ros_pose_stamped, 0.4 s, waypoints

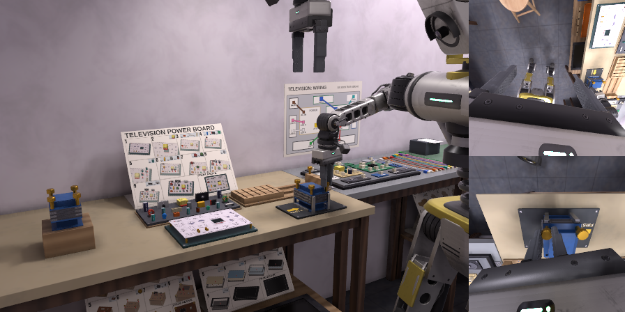R 198 -420 101, 0 0 -100, 87 49 0, 18. L 441 10 492, 0 0 -100, 0 -100 0, 110. Base. Camera 746 800 489, -18 -96 -22, -98 19 -2
right_pose: {position: {x: 0.1982, y: -0.4198, z: 0.1014}, orientation: {x: 0.503, y: 0.864, z: 0.001, w: 0.000}}
right_gripper: {position: 0.0184}
left_pose: {position: {x: 0.4405, y: 0.0095, z: 0.4920}, orientation: {x: 1.000, y: 0.000, z: 0.000, w: 0.000}}
left_gripper: {position: 0.1100}
base: {forward: 0.0000, left: 0.0000, turn_left: 0.000}

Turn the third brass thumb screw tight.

right_pose: {position: {x: 0.1983, y: -0.4198, z: 0.1014}, orientation: {x: 0.649, y: 0.761, z: 0.001, w: 0.000}}
right_gripper: {position: 0.0099}
left_pose: {position: {x: 0.4406, y: 0.0096, z: 0.4920}, orientation: {x: 1.000, y: 0.000, z: 0.000, w: 0.000}}
